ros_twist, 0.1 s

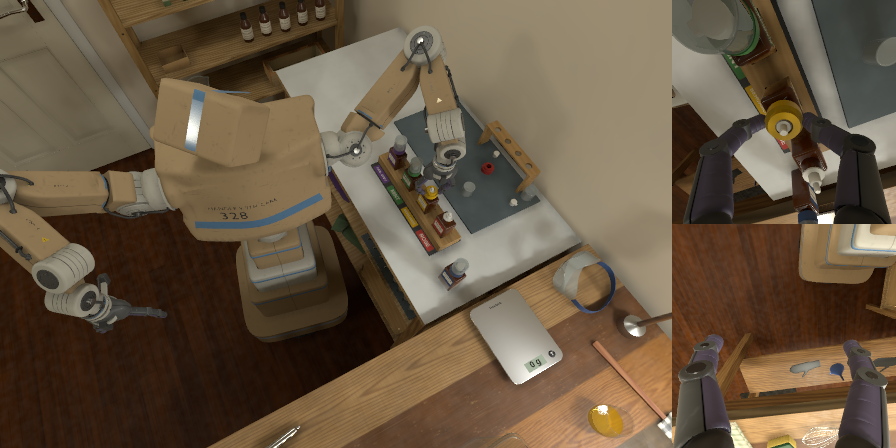R 301 -363 185, 0 0 -100, 0 100 0, 126, tips 0 -74 146, 0 74 147. L 111 517 134, 0 0 -100, 20 98 0, 34, tips 0 26 146, 0 -25 146. Base. Camera 617 96 1145, -42 10 -90, 25 97 -1

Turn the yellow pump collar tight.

right_twist: {linear: {x: 0.000, y: 0.000, z: 0.000}, angular: {x: 0.00, y: 0.00, z: 0.00}}
right_gripper: {position: 0.126}
right_thumb: {thumb_x: 0.000, thumb_y: 0.000, thumb_z: 0.000}
right_index: {index_x: 0.000, index_y: 0.000, index_z: 0.000}
left_twist: {linear: {x: -0.004, y: -0.001, z: -0.002}, angular: {x: -0.03, y: 0.03, z: -2.04}}
left_gripper: {position: 0.019}
left_thumb: {thumb_x: 0.000, thumb_y: 0.000, thumb_z: 0.000}
left_index: {index_x: 0.000, index_y: 0.000, index_z: 0.000}
cmd_vel: {linear: {x: 0.000, y: 0.000}, angular: {z: 0.00}}
